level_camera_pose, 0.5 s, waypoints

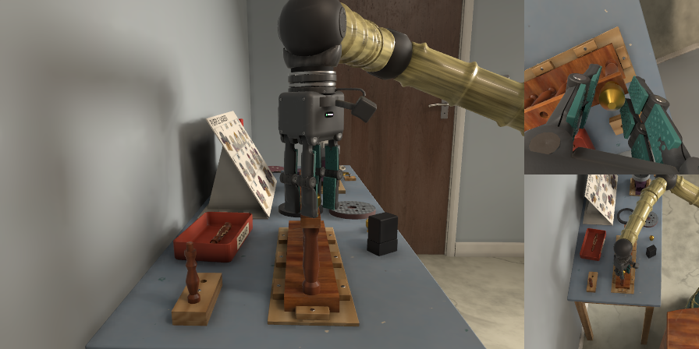R 66 147 523, -1 100 0, -71 0 -71, 36. Camera 321, -1 21 98, 100 3 0
R516537381499600500429500429036

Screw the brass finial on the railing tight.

R516537381499600500466500406019
